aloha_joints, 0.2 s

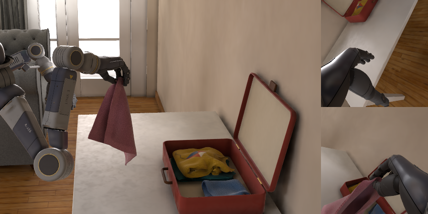R joints 51 52 -31 127 60 -90 8, 462 -192 363, 45 21 -87, 78 38 50, 0, tips 8 48 121, 18 56 125, 3 62 127, -12 53 122, -27 53 109. L joints 100 48 -79 111 79 -86 -45, 360 312 122, 0 0 -100, -65 76 0, 96, tips 15 13 123, 21 -106 124, 4 -107 125, -13 -107 121, -28 -104 102. Torso joints 550. Base. Camera 7 -1665 858, 36 87 -35, 93 -37 2
[1.741, 0.839, -1.385, 1.945, 1.386, -1.508, -0.789, 1.00, 0.015, 0.013, 0.123, 0.021, -0.106, 0.124, 0.004, -0.107, 0.125, -0.013, -0.107, 0.121, -0.028, -0.104, 0.102, 0.898, 0.909, -0.545, 2.210, 1.040, -1.562, 0.135, 0.00, 0.008, 0.048, 0.121, 0.018, 0.056, 0.125, 0.003, 0.062, 0.127, -0.012, 0.053, 0.122, -0.027, 0.053, 0.109, 0.550, 0.000, 0.000, 0.000]

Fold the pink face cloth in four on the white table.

[1.741, 0.839, -1.385, 1.945, 1.386, -1.508, -0.789, 1.00, 0.015, 0.013, 0.123, 0.021, -0.106, 0.124, 0.004, -0.107, 0.125, -0.013, -0.107, 0.121, -0.028, -0.104, 0.102, 0.898, 0.909, -0.544, 2.209, 1.041, -1.563, 0.135, 0.00, 0.020, 0.074, 0.106, 0.020, 0.036, 0.116, 0.005, 0.046, 0.120, -0.012, 0.051, 0.122, -0.027, 0.053, 0.109, 0.550, 0.000, 0.000, 0.000]
